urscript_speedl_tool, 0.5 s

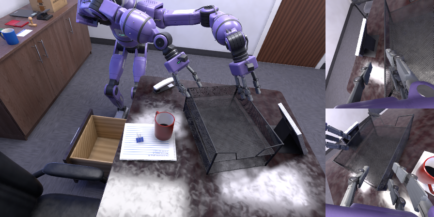R 172 558 721, 59 70 -40, -79 41 -45, 65. L 450 553 706, 48 80 -37, -86 34 -37, 48. Camera 1485, 5 69 72, 100 -7 0

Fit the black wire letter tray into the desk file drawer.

speedl(in_tool([-0.030, 0.038, 0.070, 0.00, 0.00, 0.00]), a=5) # right
rq_move(125) # right
speedl(in_tool([-0.026, 0.029, 0.077, 0.00, 0.00, 0.00]), a=5) # left
rq_move(158) # left
